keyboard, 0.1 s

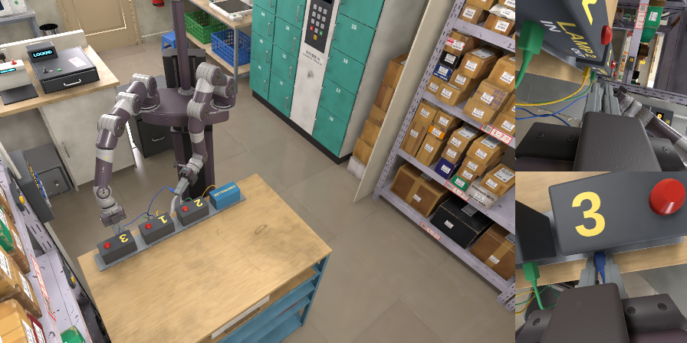R -537 1314 908, 25 90 -35, -81 0 -59, 15. L -311 1250 1113, -37 25 -89, -17 -96 -20, 7. Base. Camera 1358, 4 70 71, 100 -5 0

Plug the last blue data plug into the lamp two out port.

R> d1 s2 x15 L> x6
